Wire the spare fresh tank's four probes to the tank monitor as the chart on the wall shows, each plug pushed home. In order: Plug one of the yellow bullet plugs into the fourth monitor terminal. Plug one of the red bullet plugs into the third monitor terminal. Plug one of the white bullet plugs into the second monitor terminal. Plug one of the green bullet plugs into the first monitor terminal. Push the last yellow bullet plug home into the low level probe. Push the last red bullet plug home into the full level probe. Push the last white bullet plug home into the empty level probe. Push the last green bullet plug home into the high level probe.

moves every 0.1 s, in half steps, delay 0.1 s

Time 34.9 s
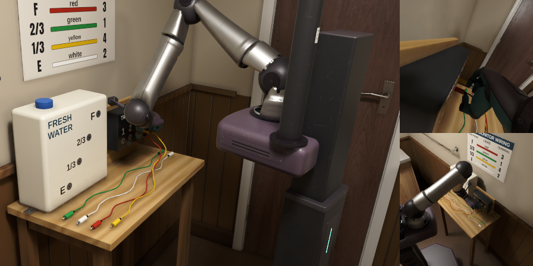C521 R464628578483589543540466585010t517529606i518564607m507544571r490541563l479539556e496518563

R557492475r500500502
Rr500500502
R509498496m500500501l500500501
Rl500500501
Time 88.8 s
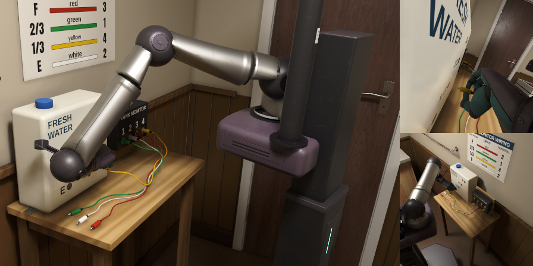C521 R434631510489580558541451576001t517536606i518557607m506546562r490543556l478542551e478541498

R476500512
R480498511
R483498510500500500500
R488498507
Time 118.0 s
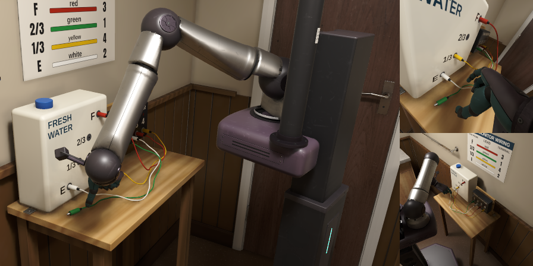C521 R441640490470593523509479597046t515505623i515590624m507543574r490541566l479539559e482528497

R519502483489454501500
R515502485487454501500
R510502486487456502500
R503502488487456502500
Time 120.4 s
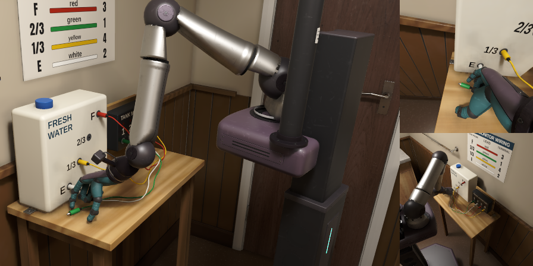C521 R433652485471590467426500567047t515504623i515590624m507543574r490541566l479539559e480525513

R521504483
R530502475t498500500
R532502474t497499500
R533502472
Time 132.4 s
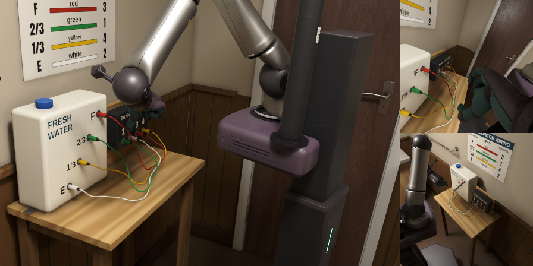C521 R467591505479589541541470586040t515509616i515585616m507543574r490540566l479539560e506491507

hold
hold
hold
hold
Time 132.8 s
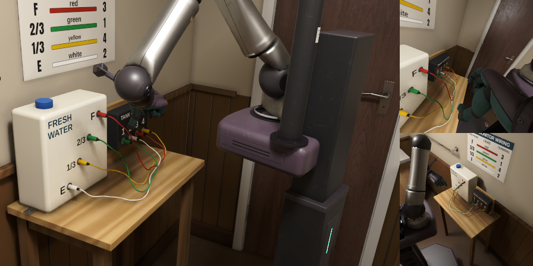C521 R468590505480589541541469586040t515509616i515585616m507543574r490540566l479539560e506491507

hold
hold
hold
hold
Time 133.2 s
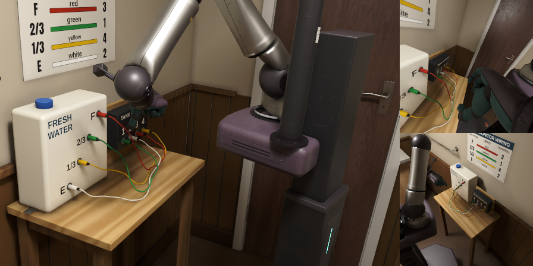C521 R468590505480589541541469586040t515509616i515585616m507543574r490540566l479539560e506491507

done
